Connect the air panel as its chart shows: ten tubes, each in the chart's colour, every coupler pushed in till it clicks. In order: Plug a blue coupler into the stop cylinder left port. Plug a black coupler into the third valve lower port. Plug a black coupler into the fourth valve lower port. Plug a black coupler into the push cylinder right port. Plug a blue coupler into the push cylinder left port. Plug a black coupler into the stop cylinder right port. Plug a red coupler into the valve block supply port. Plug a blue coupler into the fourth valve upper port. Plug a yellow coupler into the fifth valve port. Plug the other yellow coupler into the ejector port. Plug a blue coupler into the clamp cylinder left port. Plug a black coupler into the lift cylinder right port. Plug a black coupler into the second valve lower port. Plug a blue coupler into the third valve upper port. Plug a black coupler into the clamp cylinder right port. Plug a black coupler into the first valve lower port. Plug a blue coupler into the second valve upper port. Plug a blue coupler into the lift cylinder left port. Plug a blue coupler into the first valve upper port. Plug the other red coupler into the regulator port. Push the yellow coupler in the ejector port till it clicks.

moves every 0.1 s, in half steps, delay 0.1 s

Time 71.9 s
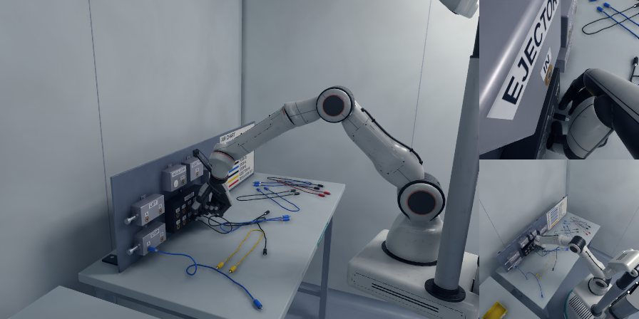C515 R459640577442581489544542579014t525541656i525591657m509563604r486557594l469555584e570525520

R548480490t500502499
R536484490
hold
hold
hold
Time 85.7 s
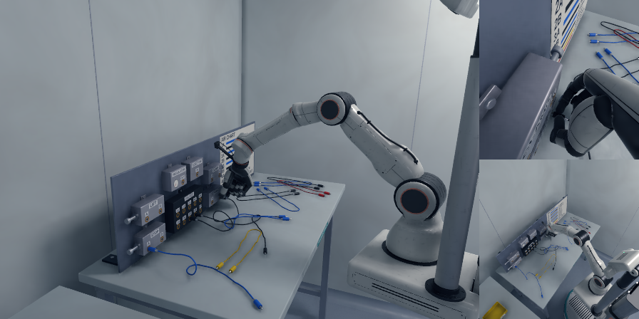C515 R482642624453588488537532587000t523554654i528580658m509564589r485562579l469560572e575533540

R489496496
R488496498
R490494500
hold
R490492498
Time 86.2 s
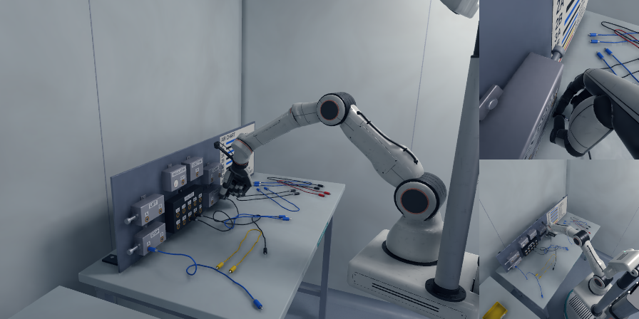C515 R481642625453588488537532587000t523554654i528580658m509564589r485562579l469560572e575533540

hold
R490490496
hold
R490492496
R490494496
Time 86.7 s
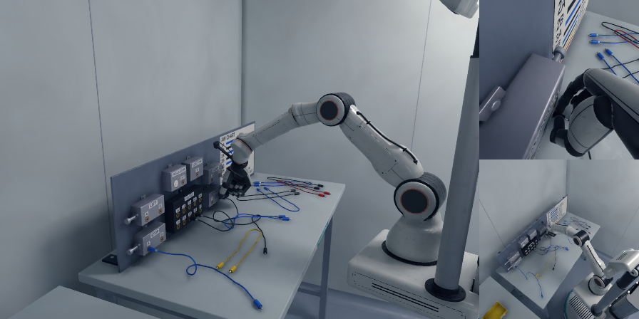C515 R481642625453588488537532587000t523554654i528580658m509564589r485562579l469560572e575533540

hold
hold
R496496497500500500500t503508496i501489494
R500498500t499500500i500499500l500500501
R502498500t500499500i500501500l500500501
Rt500498500i500502500l501500500
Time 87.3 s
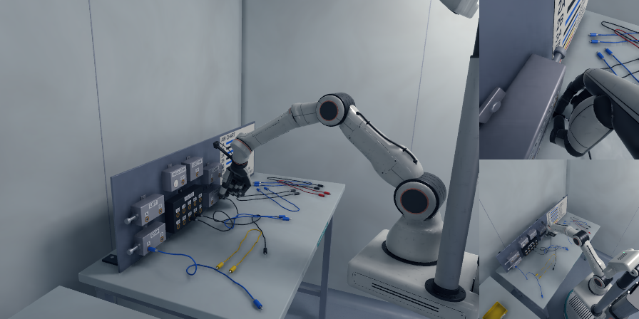C515 R481642625453588488537532587000t523553655i528580658m509564589r485562579l468560572e575533540

R502500498t500498500i500503500l501500500
R505498497t500497500i500503500
R509492497t501492500i499509499m500498506r500498505l501497503
R517486497t501492500i498508499m500497510l501498504
R534482492i498505499m500497511r501497510l501498508
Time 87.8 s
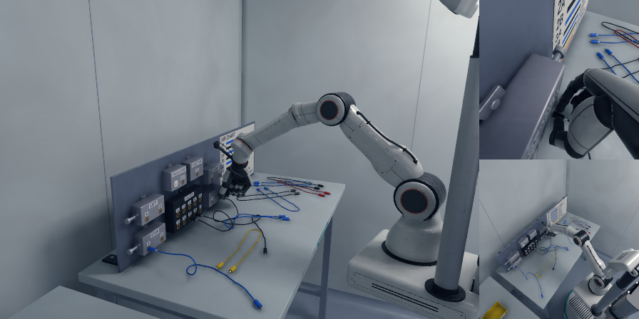C515 R482641625453588488537532587007t524547655i527588657m509563592r485560582l469558574e576532540

R545478487i498501500m500500509r500499506l501499504
R532484491m500501506r500500505l502497505
R511494496m500501504r500500503l501498504
Rr500500503l500500502
Rr500500502l500501502
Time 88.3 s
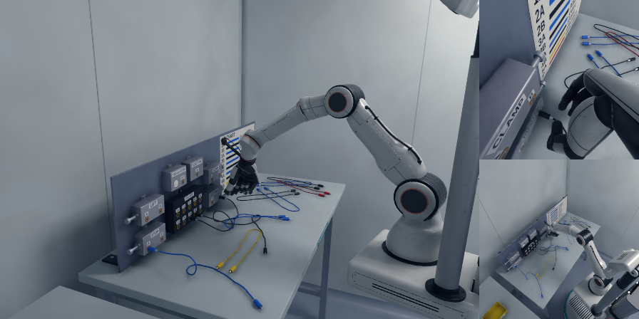C515 R488638623453588488537532587012t524543655i525591657m509562605r486558591l470554582e580527538

R504496499t500497500i499502499r500499502l501501502
R515486495t500491500i499507499l501500502
R526478488
R535474486506496499500i499505500r500500501
R539476486511492498500
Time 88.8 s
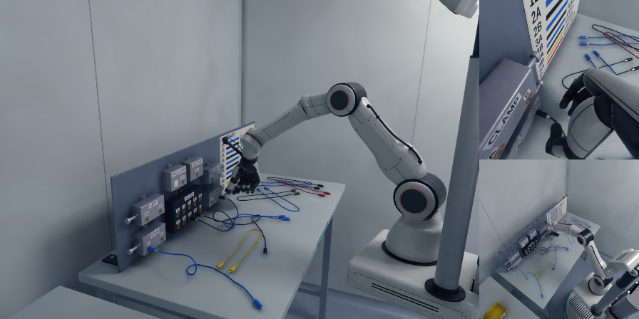C515 R492635621453588488537531588023t524535655i524597656m509562605r486557593l470555585e584522535

R532486491516484499500
R523494494521478497500
R520500491525470498500
R522502490526460502500
R526504488521454506500
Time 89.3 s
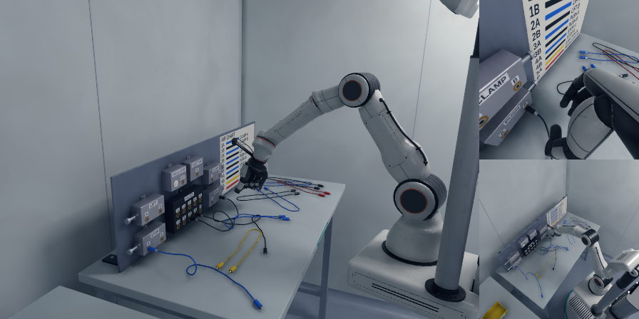C515 R499633619456590495516513598024t524534655i524599656m509562605r486557594l470555585e591515530

R529504487519450509500
R531502487518446511500
R531504485516446513500
R531502487514446513500
R533502485512444512500
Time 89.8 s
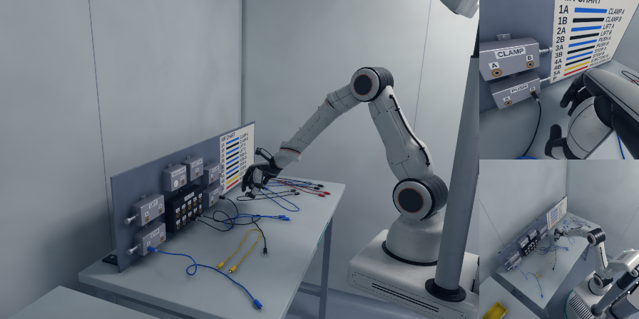C515 R507634616453587489467494594024t524534655i524599656m509562605r486557594l470555585e600513533

R533502483508442510500
R533502483505442505500
R533504485504442503500
R533504485502442500500
R535502486500442498500
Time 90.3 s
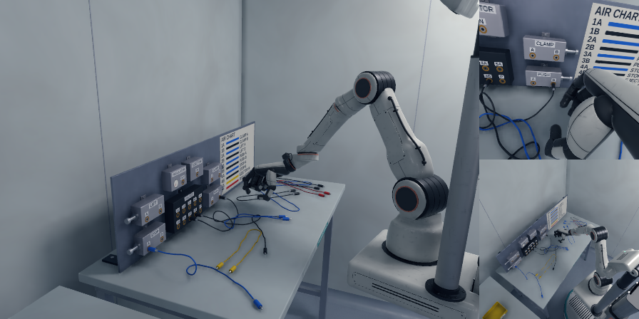C515 R515635610460587471423485562024t524534655i524599656m509562605r486557594l470555585e604519544

R535502484499440494500
R535504484497440491500
R535504486497442491500
R535504486497442491500
R535504486497442491500
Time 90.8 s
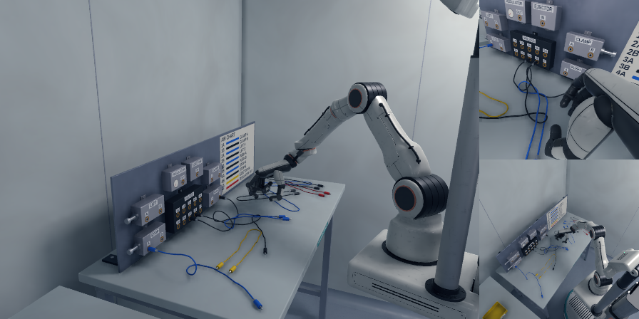C515 R526637605487589456401492512024t524534655i524599656m509562605r486557594l470555585e602529556

R533506485497444491500
R531506485497444491500
R527504486495450493500
R522504490497456493500
R519506493497464495500
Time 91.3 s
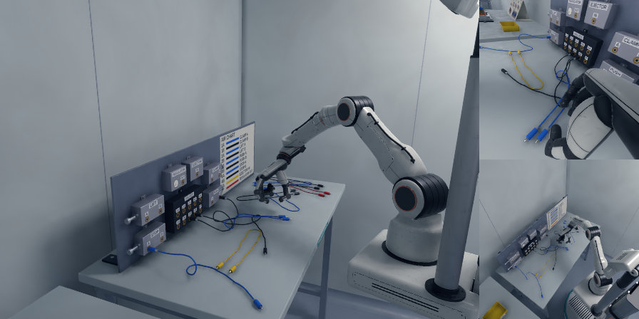C515 R537638601516588455407498463024t524534655i524599656m509562605r486557594l470555585e595541563

R513510494497474495500
R509518495498484498500
R505522497498490498500
R502516498
hold
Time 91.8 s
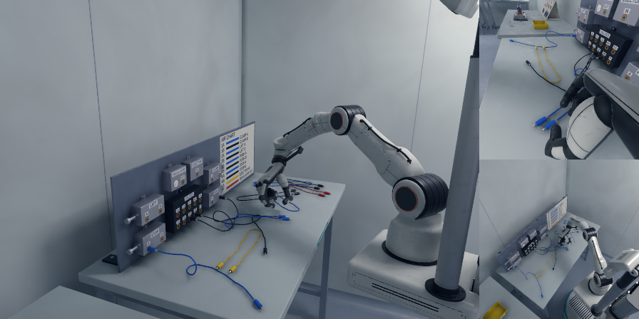C515 R540643600527587458416500446024t524534655i524599656m509562605r486557594l470555585e592547565

hold
hold
hold
R511500482
R520504465
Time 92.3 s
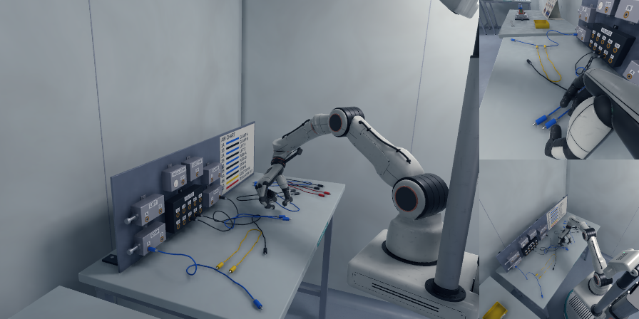C515 R540643600527586458416500446024t524534655i524599656m509562605r486557594l470555585e592546565

R525512460
R520518465
R516522476500502500500
R511524486
R505524493
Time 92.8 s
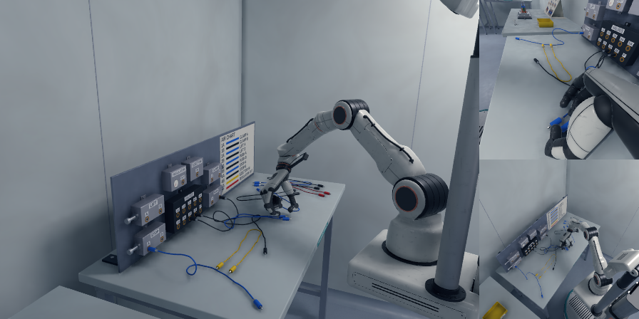C515 R545648591527586458415501447024t524534655i524599656m509562605r486557594l470555585e594540562

R501522496
R500516498
R502512498t500506500i500497500
R500506500t500508500i500495500
hold
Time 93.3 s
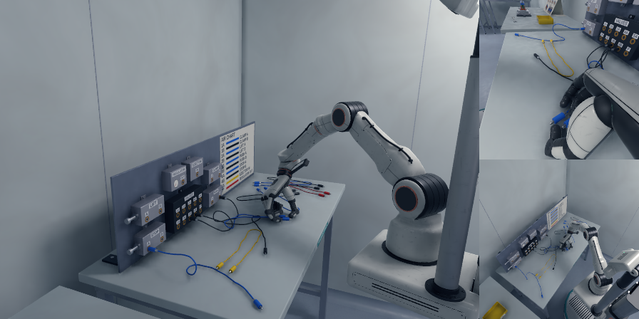C515 R546653591527586458415500447020t524537655i524597656m509562605r486557594l470555585e593542563

R502502498t500502500i500496501
Ri500496501
Ri500496501
Rt500502500i500496500
Rt500503500i500496500
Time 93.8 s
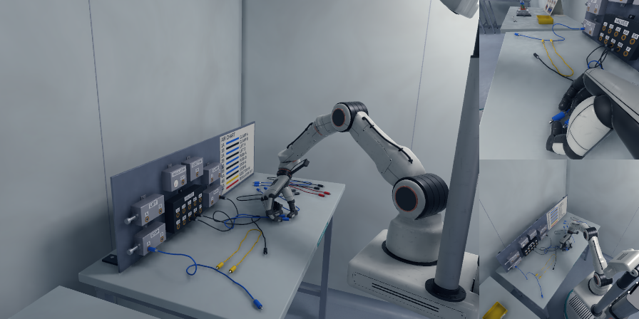C515 R545653591527587458415500447013t524542654i525590656m509562605r486557594l470555585e593542563

Rt500503500i500496500
Rt500503501i501496501
Rt500503501i501496501
Rt500501499i500498499r500500499
Rt500506497i500494497m500500497r500500496l500501497
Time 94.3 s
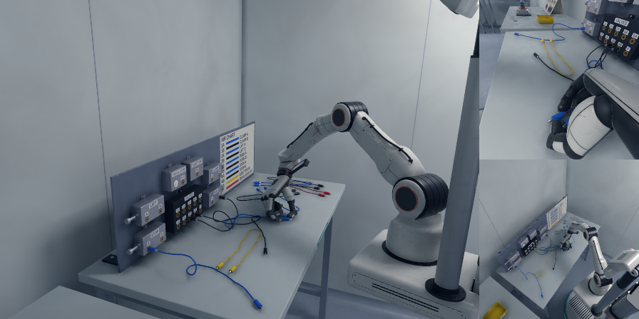C515 R545653591527587458415501447008t525545655i526586657m509562605r486557594l470555585e593542563

Rt500509496i501491496m500499495l501500496
Rr500500496l501501496
Rt500507498i501494498m500500495r500500496l501501496
Rt500503500i500497500m500500495r500500496
R500498498t500501501i500499501r500501496l501501497
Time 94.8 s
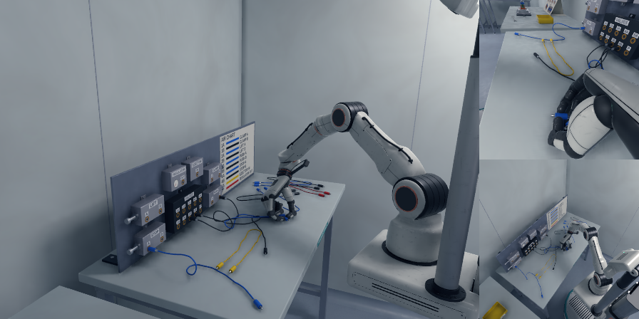C515 R546653591527586458415501447000t525550653i526580654m509561598r486557588l470557579e593542563

Rt500502500i500499500m500500496r500501496l500501497
Rt500504499i500497499m500500496r500501496l500501497
Rt500505499i501496499m500501496r499501496l500501497
Rt500506498i501495498m500501497l500501497
Rt500507498i501494498m500502498r499502498
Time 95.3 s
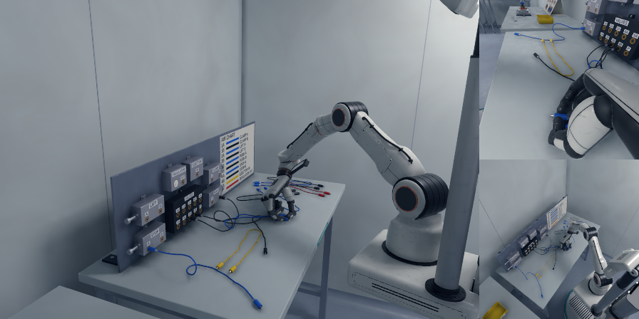C515 R546653591527587458415501447000t525551654i526579655m509562592r486559582l470558574e593542563

Rt501508497i501493497m500502498r500502498l500501499
hold
Rt500508497i501492497r500501499
hold
hold
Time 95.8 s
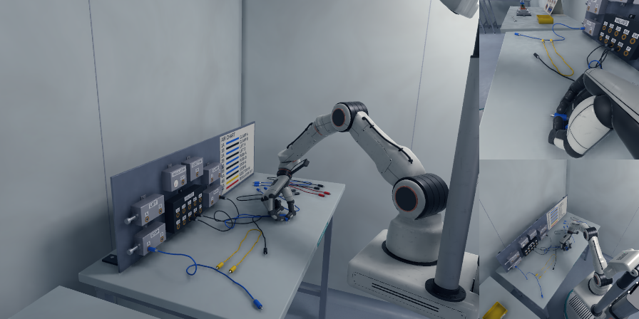C515 R545653591527586458415501447000t525551654i526579656m509564589r486561580l469559572e593542563

Rt501509496
hold
Rt500506497i501496498m500500503r500499502l501499502
Rt500499499i500503500m500499506r500499505l501498503
Rt500495501i499508501m500496511r500497512l501497510
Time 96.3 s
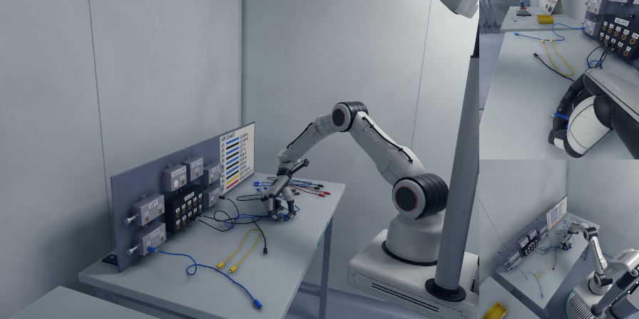C515 R545653591527587458415501447000t525551654i526579656m509564591r486560581l469559574e593542563

Rt499494501i498509501m499499512
Rt499494501i498507501r500499508l500499506
Rt499495501i499505501m500502505l500500503
Rt499496501m500500503
Rl501499501
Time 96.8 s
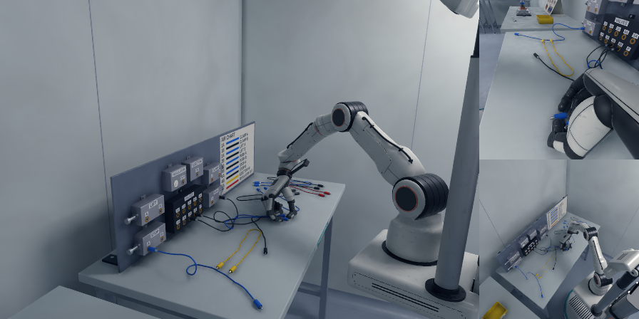C515 R546653591527587458415501447008t525545654i525588656m509562605r486557594l469556584e593542563

R500498498
R500496498
R498496500t500501500
R496496499t501504499i501497499m500500497r500500498l500501498
R496500499t501505498i501496498m500499495r500500496l501500496
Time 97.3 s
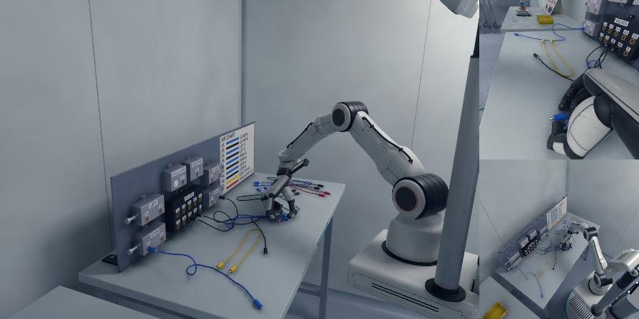C515 R545653591527586458415501447010t524544655i525590657m509561606r486557594l470555584e593542563

R498504498t500502500i500498500m500501500r500500501l500500501
Rt500502501i500496501m500501503r500500502
Ri500496501m500501503
Rt499503500i500495500
Rt499504500i500495500
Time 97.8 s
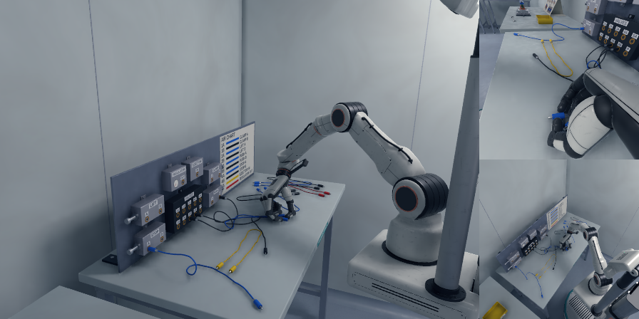C515 R545653591527586458415501447003t525548655i525584657m509562605r486557594l470555585e593543563

Rt499501499i500498499
Rt500504498i501495498m500500497r500500497l501501498
Rt501508497i502492496m500499495r500500496l501501496
Rt501508497i502491496r500500496
Rt500505498i500495498m500500495r500500496l501501496
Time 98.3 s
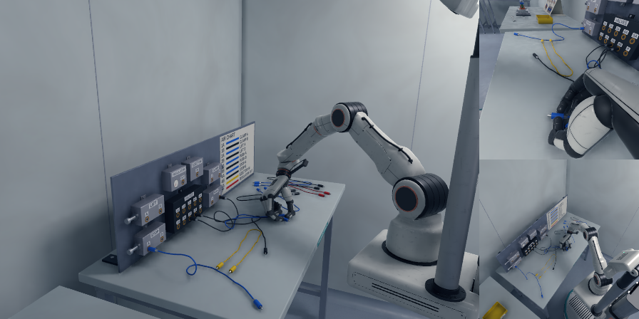C515 R545653591527586458415501447000t525552654i526580656m509561601r486557590l470556582e593543563

Rt500504498m500500495r500500496l501501497
Rt500503499i500497499m500500496r500500496l500501497
Rm500500496r500501496l500500497
Rt500504499m500500496r499501496l500501497
Rt500505498i501495498m500500496r499501496l500501497
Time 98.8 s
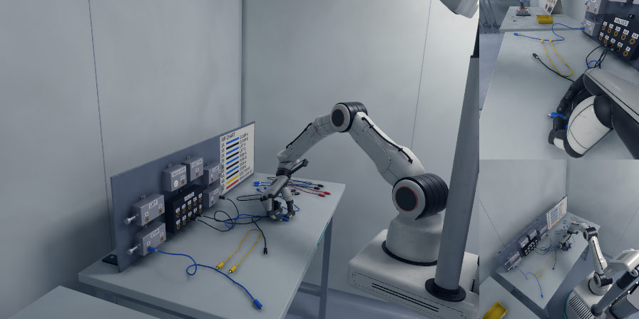C515 R545653591527586458415501447000t525551654i526579656m509562594r486558584l470557577e593543563

Rt500506498i501494498m500501497l500501497
Rt500507497i501493497m500502498r500502497l500501497
Rt500506498i501494498m500502498
Rt500507497i501493497
R500492500t501512495i502489495r499501500l500500501
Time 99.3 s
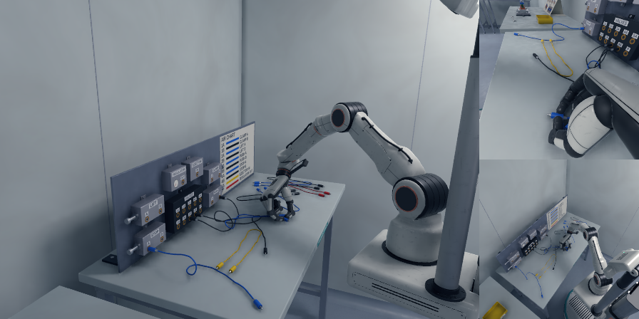C515 R545653591527586458415501447000t525552654i526579656m509564590r486560580l469559572e593543563

R500478500t502518491i503484491
R498462500502504502500t502516492i503486492l501500500
R494450499502512502500t501511495i502490495m500501499r500501498l501500499
R486450502500520500500t500508497i501492497
R477460504500530500500t500508496r500501499
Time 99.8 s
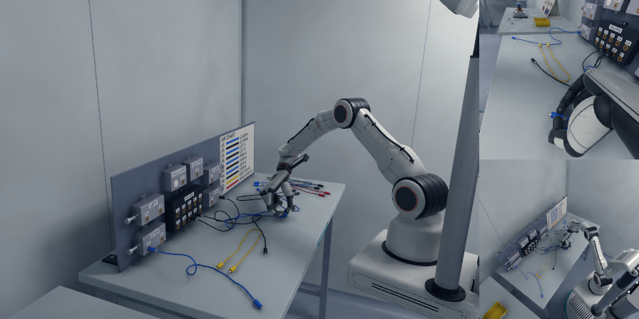C515 R543644591524587457412500452000t525552655i526579656m509564589r485561579l469559572e595536560

R471464505500540500500t501509496i502492496
R464460506500548500500
R458458509500554502500t501511495i502490495m500499500
R456462509500556502500t501513494i502488494
R456468509500558502500t501515493i502487493
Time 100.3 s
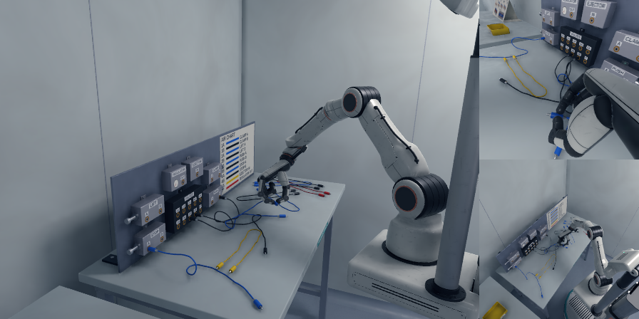C515 R532634593504587450400501493000t525552655i526578657m509564589r486561579l469559572e601525551

R454472508502558502500t502517491i503485491
R454478508502560502500t502518490i503484490
R454484508502560502500
R456490509502558502500i500483490
R456492507500558502500
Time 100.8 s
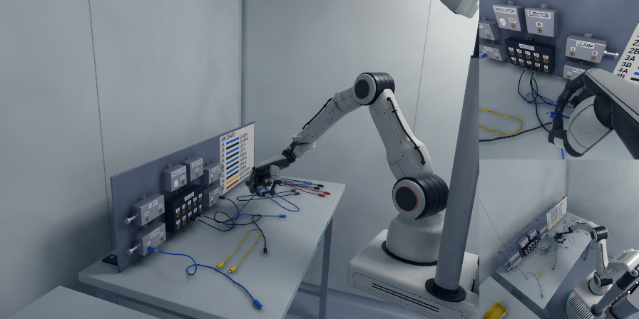C515 R517628596476586455412500547000t526552655i530578657m509564589r486561579l469559572e604515538

R458496507500558500500
R459500505500560498500
R461502503500558498500
R463504504499558496500
R463506504499558496500
